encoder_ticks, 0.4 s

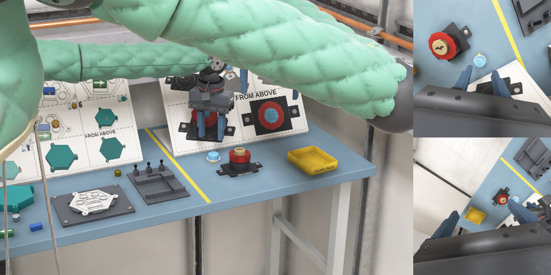R joints 42 53 -48 104 64 -96 39, 738 -375 258, 0 0 -100, 0 100 0, 110. L joints 53 -4 -66 52 45 -85 45, 855 -195 75, 0 0 -100, 8 100 0, 44. Torso joints 945. Base. Camera -679 -692 798, 86 29 -41, 31 -95 -1
2524,2653,1503,3235,2775,951,2494,110,2647,2004,1296,2643,2564,1083,2563,44,945,0,0,2048

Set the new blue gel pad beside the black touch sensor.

2524,2653,1504,3235,2775,952,2494,110,2636,1987,1297,2609,2546,1107,2594,44,945,0,0,2048
